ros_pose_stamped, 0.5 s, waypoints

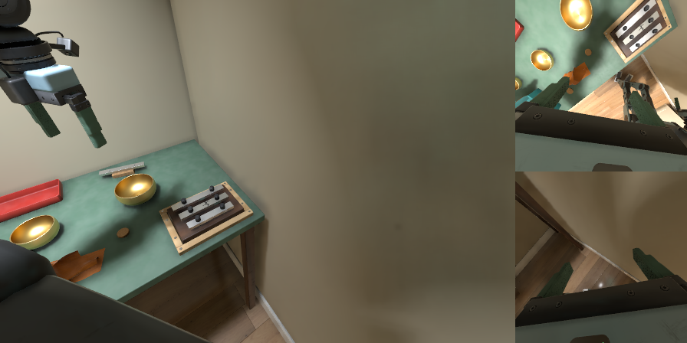R 199 -200 813, 69 16 -71, 19 -98 -4, 110. L 358 473 1218, 0 0 -100, 0 -100 0, 110. Base. Camera 126 27 1428, 73 24 -64, 32 -95 0
right_pose: {position: {x: 0.1993, y: -0.1998, z: 0.8128}, orientation: {x: -0.921, y: -0.079, z: -0.378, w: 0.052}}
right_gripper: {position: 0.1100}
left_pose: {position: {x: 0.3584, y: 0.4731, z: 1.2183}, orientation: {x: -1.000, y: -0.001, z: 0.000, w: 0.001}}
left_gripper: {position: 0.1100}
base: {forward: 0.0000, left: 0.0000, turn_left: 0.000}

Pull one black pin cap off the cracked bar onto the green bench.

right_pose: {position: {x: 0.1998, y: -0.1996, z: 0.8133}, orientation: {x: -0.921, y: -0.079, z: -0.378, w: 0.052}}
left_pose: {position: {x: 0.3585, y: 0.4734, z: 1.2188}, orientation: {x: -1.000, y: -0.001, z: -0.001, w: 0.000}}
base: {forward: 0.0049, left: 0.0724, turn_left: -0.191}
